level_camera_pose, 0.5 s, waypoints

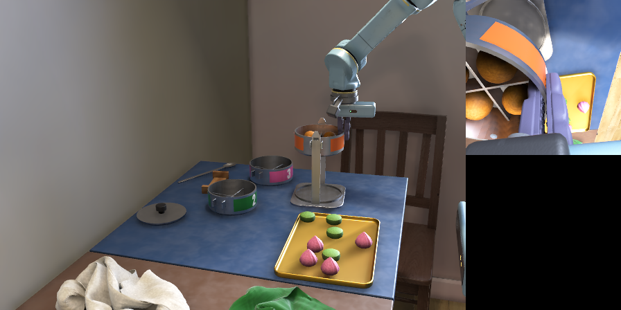R 271 386 1286, 0 100 0, 96 1 -26, 3. Camera 566, -1 32 95, 100 4 0
R568597572500600500596501474003

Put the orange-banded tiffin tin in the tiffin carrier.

R568616572499600500596501474000
